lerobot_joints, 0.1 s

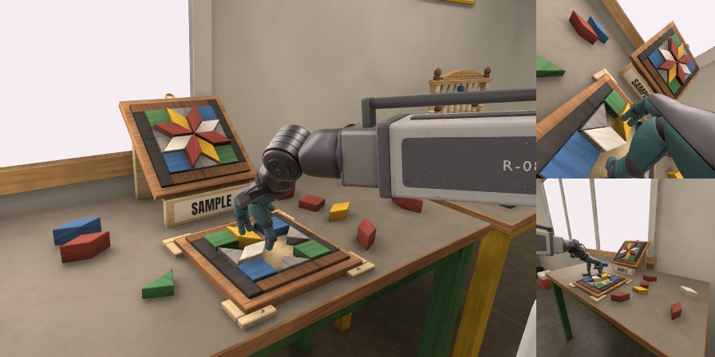R joints -33 79 35 -27 -49 28, 589 278 909, 5 -19 -98, 97 23 1, 62, tips 16 6 122, 24 83 123, 7 83 123, -8 29 71, -18 31 63. Torso joints 703. Base. Camera -59 554 1281, 86 -39 -34, -40 -91 5
{"j1.pos": -32.8, "j2.pos": 79.4, "j3.pos": 35.2, "j4.pos": -27.4, "j5.pos": -49.1, "j6.pos": 28.3, "grip.pos": 67, "thumb_x.pos": 15.6, "thumb_y.pos": 6.2, "thumb_z.pos": 121.9, "index_x.pos": 24.3, "index_y.pos": 83.5, "index_z.pos": 123.4, "middle_x.pos": 6.6, "middle_y.pos": 83.2, "middle_z.pos": 123.2, "ring_x.pos": -7.9, "ring_y.pos": 29.4, "ring_z.pos": 71.3, "little_x.pos": -17.8, "little_y.pos": 30.7, "little_z.pos": 63.2, "t1.pos": 703.1, "forward.pos": 0.0, "left.pos": 0.0, "turn_left.pos": 0.0}

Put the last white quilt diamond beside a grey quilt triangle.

{"j1.pos": -29.2, "j2.pos": 80.2, "j3.pos": 38.6, "j4.pos": -25.8, "j5.pos": -49.3, "j6.pos": 26.7, "grip.pos": 68, "thumb_x.pos": 15.1, "thumb_y.pos": 7.6, "thumb_z.pos": 122.0, "index_x.pos": 24.3, "index_y.pos": 85.8, "index_z.pos": 123.2, "middle_x.pos": 6.5, "middle_y.pos": 85.7, "middle_z.pos": 123.1, "ring_x.pos": -8.9, "ring_y.pos": 30.3, "ring_z.pos": 74.2, "little_x.pos": -17.7, "little_y.pos": 30.6, "little_z.pos": 68.0, "t1.pos": 703.1, "forward.pos": 0.0, "left.pos": -0.1, "turn_left.pos": 0.0}
